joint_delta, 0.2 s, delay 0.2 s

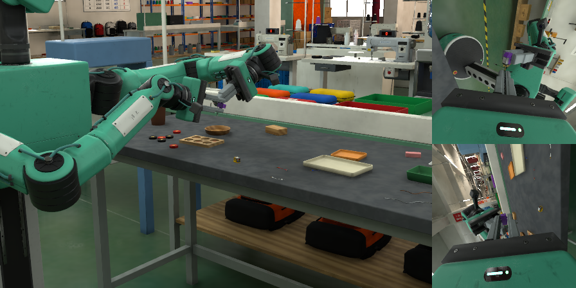R joints 75 -11 -73 98 42 -44 124, 419 383 200, 16 95 -26, -6 -26 -96, 16. L joints 68 95 -57 107 -24 94 11, 385 416 204, -16 -85 -49, -8 -49 87, 2. Torso joints 482. Camera 1403 -721 458, -65 72 -24, 74 67 -1

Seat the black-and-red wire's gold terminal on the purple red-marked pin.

R500500500500500500500484 L500491503494496500504498
